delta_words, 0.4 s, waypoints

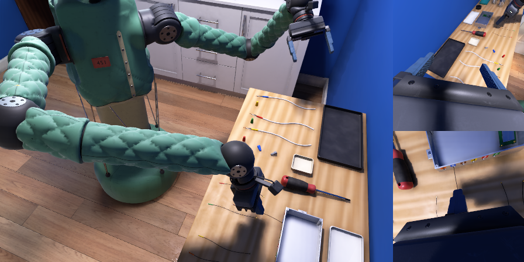R 164 717 364, 38 91 -15, -37 0 -93, 0. L 395 531 849, 14 50 -85, -96 26 0, 110. Camera 758, -1 73 68, 100 1 0

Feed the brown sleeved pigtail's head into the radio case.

R right 4 down 1 near 3 tipaway 0 L right 0 tipaway 0
